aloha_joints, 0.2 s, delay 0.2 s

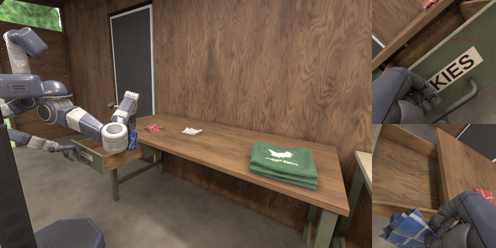R joints 66 75 -71 108 98 -79 -26, 422 -187 922, 0 0 -100, 41 91 0, 0, tips 16 41 122, 21 56 125, 4 57 124, -12 53 122, -27 55 110. L joints -31 -61 -15 125 99 40 -90, 235 148 704, 35 0 -94, -94 -1 -35, 21, tips 15 -29 124, 21 -65 126, 4 -65 125, -13 -65 121, -27 -68 109. Torso joints 476. Base. Camera -144 -1081 1243, 76 60 -26, 63 -78 2
[-0.545, -1.056, -0.255, 2.177, 1.723, 0.699, -1.572, 0.22, 0.015, -0.029, 0.124, 0.021, -0.065, 0.126, 0.004, -0.065, 0.125, -0.013, -0.065, 0.121, -0.027, -0.068, 0.109, 1.151, 1.314, -1.242, 1.884, 1.702, -1.374, -0.459, 0.00, 0.016, 0.041, 0.122, 0.021, 0.056, 0.125, 0.004, 0.057, 0.124, -0.012, 0.053, 0.122, -0.027, 0.055, 0.110, 0.476, 0.000, 0.000, 0.000]

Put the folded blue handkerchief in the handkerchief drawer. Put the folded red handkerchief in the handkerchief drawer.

[-0.545, -1.056, -0.255, 2.177, 1.722, 0.699, -1.571, 0.22, 0.015, -0.029, 0.124, 0.021, -0.064, 0.125, 0.004, -0.065, 0.125, -0.013, -0.065, 0.122, -0.027, -0.068, 0.109, 1.048, 1.324, -1.243, 1.854, 1.689, -1.360, -0.441, 0.00, 0.016, 0.046, 0.120, 0.021, 0.053, 0.123, 0.004, 0.056, 0.124, -0.012, 0.053, 0.122, -0.027, 0.055, 0.110, 0.476, 0.000, 0.000, 0.000]
